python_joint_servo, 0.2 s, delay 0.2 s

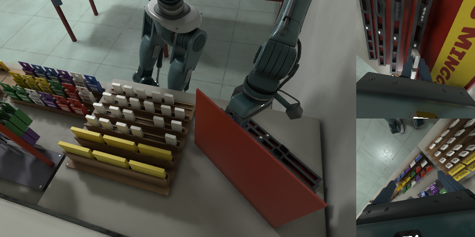R joints 114 9 -89 85 -67 97 -103, 416 26 375, 0 0 -100, 0 100 0, 110. L joints 54 117 -75 94 112 -60 -119, 259 640 196, 23 -1 -97, 97 -6 23, 18. Torso joints 445. Base. Camera 548 776 695, -33 -44 -84, -76 65 -4
right.servo_j([1.991, 0.164, -1.551, 1.482, -1.164, 1.691, -1.794])
right.gripper.move(0.110)
left.servo_j([0.938, 2.036, -1.305, 1.642, 1.951, -1.041, -2.082])
left.gripper.move(0.018)
torso.move(0.445)
base.move(0.000, 0.000, 0.000)

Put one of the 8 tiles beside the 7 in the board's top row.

right.servo_j([1.991, 0.165, -1.551, 1.483, -1.164, 1.690, -1.794])
left.servo_j([0.948, 2.131, -1.253, 1.754, 1.959, -1.086, -2.037])
left.gripper.move(0.034)
